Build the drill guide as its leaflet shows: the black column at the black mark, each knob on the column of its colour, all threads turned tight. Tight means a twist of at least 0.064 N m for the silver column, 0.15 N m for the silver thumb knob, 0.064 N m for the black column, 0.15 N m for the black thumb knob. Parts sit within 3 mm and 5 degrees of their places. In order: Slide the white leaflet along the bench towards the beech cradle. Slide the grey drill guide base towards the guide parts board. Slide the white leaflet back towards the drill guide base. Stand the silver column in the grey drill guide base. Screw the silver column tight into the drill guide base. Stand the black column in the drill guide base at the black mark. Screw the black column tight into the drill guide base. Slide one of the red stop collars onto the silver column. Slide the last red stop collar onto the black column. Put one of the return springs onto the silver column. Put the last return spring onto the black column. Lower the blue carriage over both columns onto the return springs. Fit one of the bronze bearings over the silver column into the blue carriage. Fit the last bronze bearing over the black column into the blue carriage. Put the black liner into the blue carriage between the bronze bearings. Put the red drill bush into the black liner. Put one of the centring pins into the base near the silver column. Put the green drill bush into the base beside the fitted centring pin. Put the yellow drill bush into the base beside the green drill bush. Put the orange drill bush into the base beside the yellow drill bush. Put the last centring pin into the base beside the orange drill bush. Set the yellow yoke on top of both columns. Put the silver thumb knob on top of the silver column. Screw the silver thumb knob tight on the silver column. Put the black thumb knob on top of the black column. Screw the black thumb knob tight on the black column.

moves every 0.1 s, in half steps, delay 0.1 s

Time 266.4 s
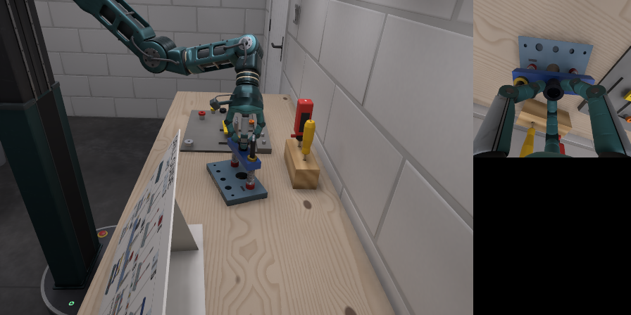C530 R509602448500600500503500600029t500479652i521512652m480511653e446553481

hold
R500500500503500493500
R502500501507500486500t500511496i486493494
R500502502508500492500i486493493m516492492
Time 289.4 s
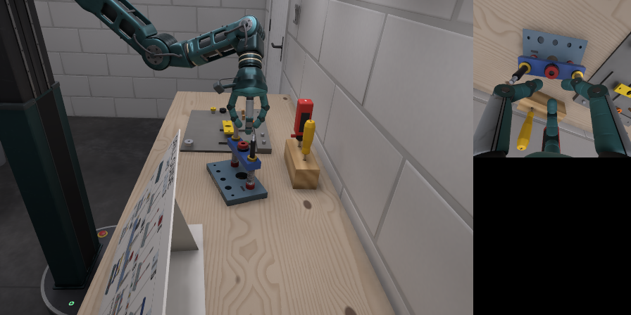C530 R515591452504600501492499600036t500473653i523513652m478513652e450550483

R566524581500448492500
R546534590501444494500
R524540593500442498500
R510546594498442500500
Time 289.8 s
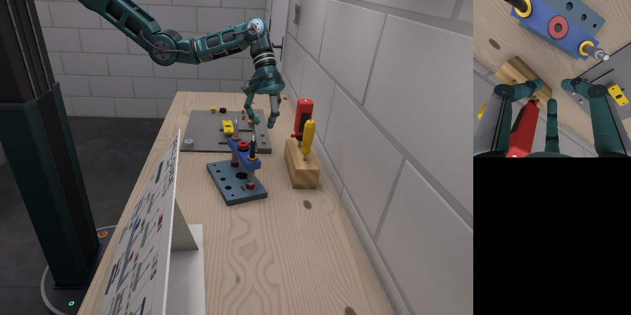C530 R526595468507600503460500591036t500473653i523513652m477513652e450550489

R504546596496442501500
R502546596496442501500
R502546596497442503500
R502548596497442503500
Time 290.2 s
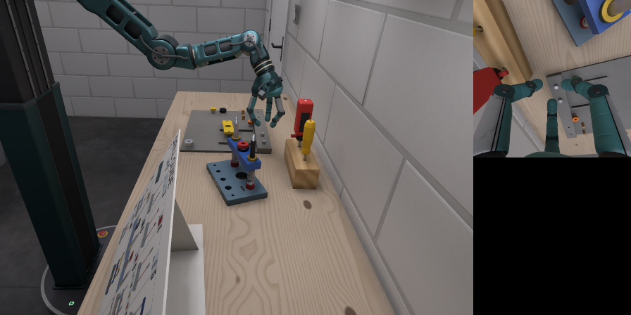C530 R528605488504600503424502565036t500473653i523513652m477513652e446555497

R502546594497444503500
R501542584497450503500
R503536571498456500500
R501534547500470500500
